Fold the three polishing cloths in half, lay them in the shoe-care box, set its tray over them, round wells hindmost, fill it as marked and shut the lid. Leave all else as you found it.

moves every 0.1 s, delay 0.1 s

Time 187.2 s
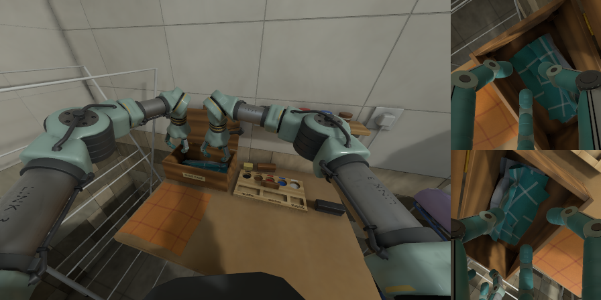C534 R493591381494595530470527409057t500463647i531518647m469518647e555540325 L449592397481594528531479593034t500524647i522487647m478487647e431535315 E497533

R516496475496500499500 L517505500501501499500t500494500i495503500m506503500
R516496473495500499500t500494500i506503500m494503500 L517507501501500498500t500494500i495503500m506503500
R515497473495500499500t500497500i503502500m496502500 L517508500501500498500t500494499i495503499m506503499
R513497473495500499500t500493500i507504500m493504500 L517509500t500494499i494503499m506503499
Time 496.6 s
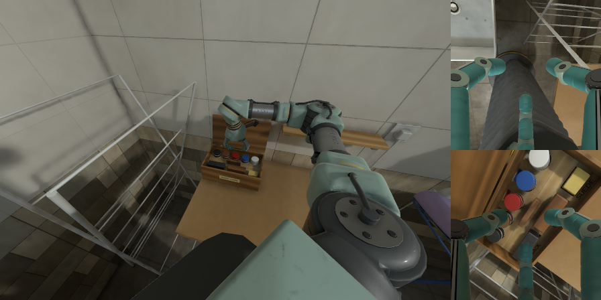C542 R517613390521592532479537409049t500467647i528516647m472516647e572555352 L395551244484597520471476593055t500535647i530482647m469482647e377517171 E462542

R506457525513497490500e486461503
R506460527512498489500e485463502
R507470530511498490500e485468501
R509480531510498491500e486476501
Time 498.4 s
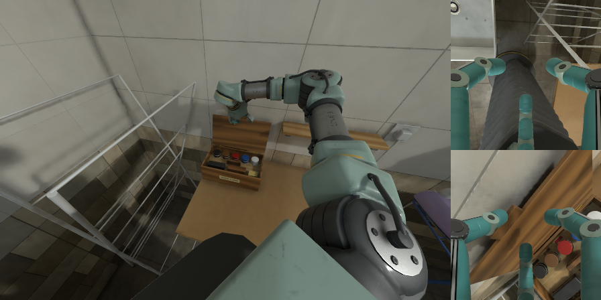C542 R524596417536574556495562422049t500467647i528516647m472516647e565539353 L395551244484597520471476593055t500535647i530482647m469482647e377517171 E462542

R503501505
R502502505
R502502505
R502503504
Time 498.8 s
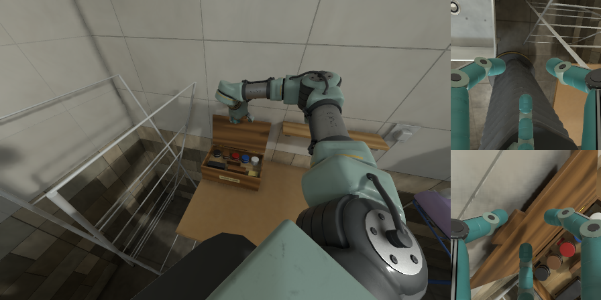C542 R525597419536574556495562422049t500467647i528516647m472516647e565540353 L395551244484597520471476593055t500535647i530482647m469482647e377517171 E462542

R502503503
R501504502
R501505502
R501505501
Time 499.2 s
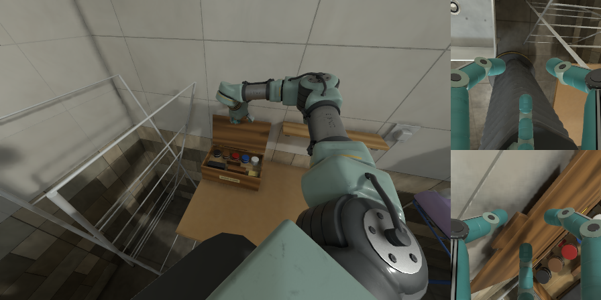C542 R525598420536574556495562422049t500467647i528516647m472516647e565541353 L395551244484597520471476593055t500535647i530482647m469482647e377517171 E462542

R501505500
R501505499
hold
R501502498
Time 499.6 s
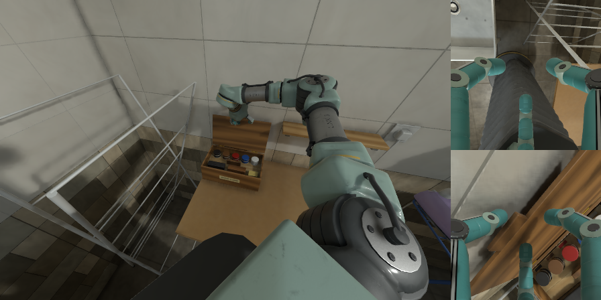C542 R525601421536574556495562422050t500467647i528516647m472516647e565543354 L395551244484597520471476593055t500535647i530482647m469482647e377517171 E462542

hold
hold
hold
R500499497
R500499496500501499500
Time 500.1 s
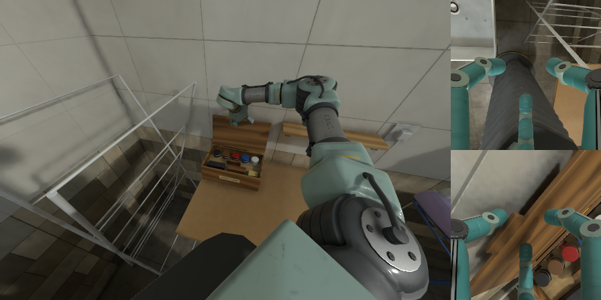C542 R525601421536574557495562422050t500467647i528516647m472516647e565543354 L395551244484597520471476593055t500535647i530482647m469482647e377517171 E462542

R499499493
R498499491
R498498489
R498498488
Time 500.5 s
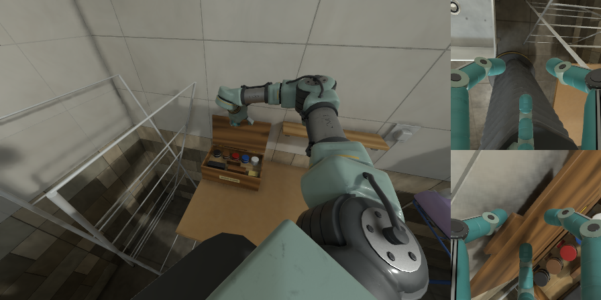C542 R525602419537574556495562422050t500467647i528516647m472516647e564543354 L395551244484597520471476593055t500535647i530482647m469482647e377517171 E462542

R497498487
R497498487
R496498486
R496498485
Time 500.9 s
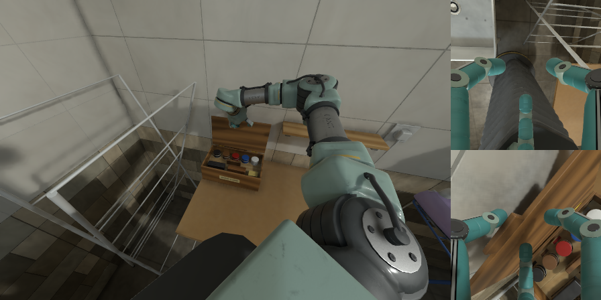C542 R524602415537574556495562422050t500467647i528516647m472516647e565542354 L395551244484597520471476593055t500535647i530482647m469482647e377517171 E462542

R496498483t500501499
R496498482
R496499482
R496499482
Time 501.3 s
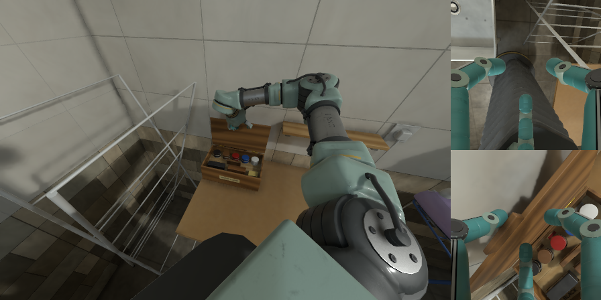C542 R522601410537574556495562422049t500468646i528516647m472516647e565541353 L395551244484597520471476593055t500535647i530482647m469482647e377517171 E462542

R496499482t500499501
R496499482
R495500482
R495502481
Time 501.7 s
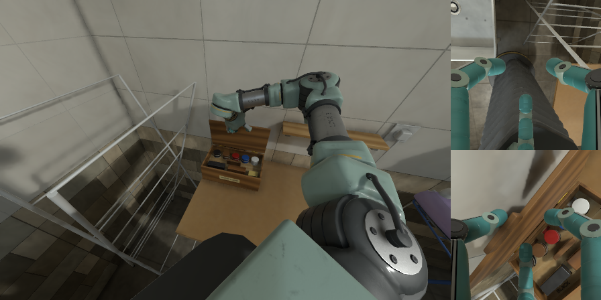C542 R521602403537574556495562422050t500467647i528516647m472516647e565540353 L395551244484597520471476593055t500535647i530482647m469482647e377517171 E462542

R495502480
R495503480
R495503480
R495504480
